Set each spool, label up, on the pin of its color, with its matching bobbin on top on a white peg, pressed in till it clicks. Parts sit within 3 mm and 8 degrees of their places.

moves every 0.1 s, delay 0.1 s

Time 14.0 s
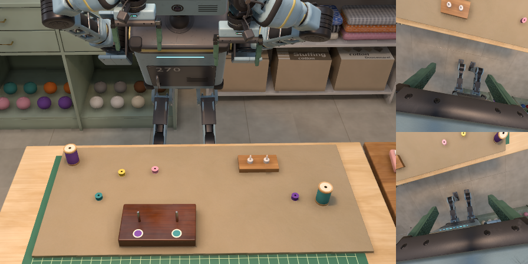C541 R453667537501600499400501500110e391650563 L525680536501600500400501500110e587662563

hold
R500498500 L500497500
R500491501e500491502 L500490501e500489504
R500482502e501481505 L500482502e500480505
R500475502499500500500e502477506 L500476502499500500500e499477505
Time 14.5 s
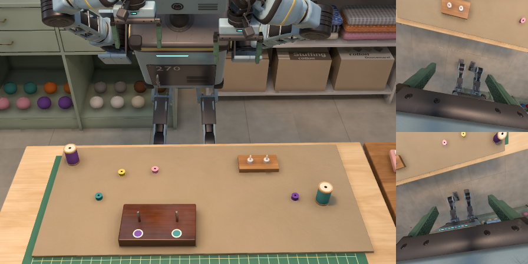C541 R453662537501600499400501500110e391646564 L525675536501600500400501500110e587657565

R500474500e504478505 L500475500e497478504
R500478499e503480504 L500478499e498479503
R500481499e502480503 L500480499e498480503
R500481499e502481503 L500481499e499481502
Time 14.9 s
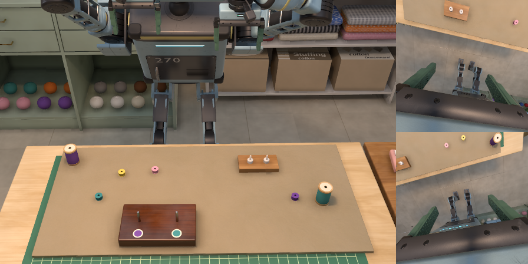C541 R453653537501600499400501500110e392638566 L525666536501600499400501500110e586650566

R500481500e502481503 L500482500e499481502
R500486499e500482502 L500486499e500483502
R500494498501500500500e498488500 L500494499501500500500e501489501
L500500499
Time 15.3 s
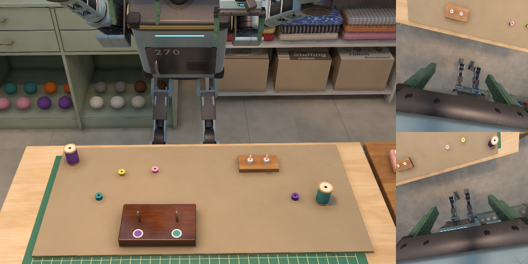C541 R453646537501600499400501500110e393629567 L525659536501600500400501500110e586641567

hold
hold
hold
hold
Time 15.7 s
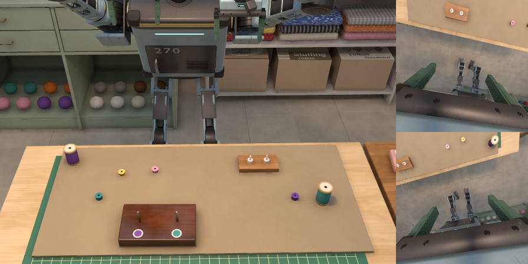C541 R453646537501600500400501500110e393629567 L525659536501600501400501500110e586641567

B501502501
B504505502
B507510504
B510515506
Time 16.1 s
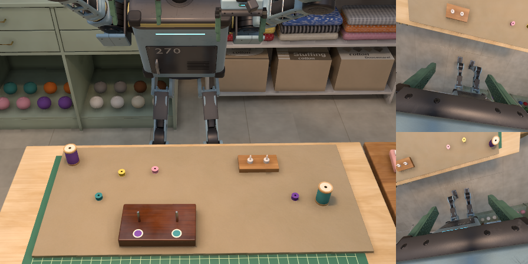C541 R454646536501600499400501500110e394629566 L526659535501600500400501499110e587641567

B513519508
B516522510
B518526511
B520529512
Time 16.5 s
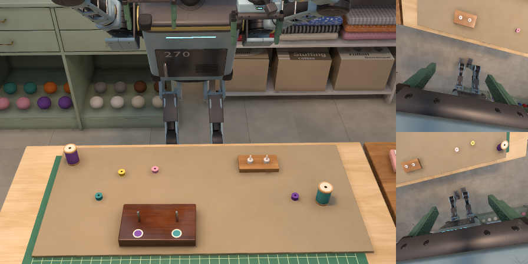C541 R466646529501600499400501497110e404629558 L538659530501600500400501497110e597641564

B521532513
B523534514
B524535515
B525536516
